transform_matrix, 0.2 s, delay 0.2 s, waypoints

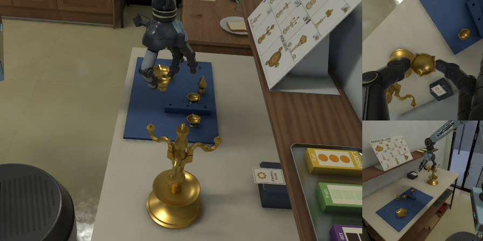R 593 -333 309, 1 -3 -100, 87 49 -1, 42, tips 0 -34 176, 30 111 168, 0 32 178, -30 99 174. Camera 301 -1159 906, 31 70 -65, 94 -34 8
matrix: -0.486 0.874 0.010 0.593 0.873 0.487 -0.030 -0.333 -0.031 -0.005 -1.000 0.309; gripper: 0.042; thumb: 0.000 -0.034 0.176; index: 0.030 0.111 0.168; middle: 0.000 0.032 0.178; ring: -0.030 0.099 0.174

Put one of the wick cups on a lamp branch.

matrix: -0.357 0.934 0.007 0.546 0.933 0.357 -0.045 -0.428 -0.045 -0.010 -0.999 0.315; gripper: 0.028; thumb: 0.000 -0.029 0.175; index: 0.030 0.112 0.168; middle: 0.000 0.023 0.176; ring: -0.030 0.099 0.173
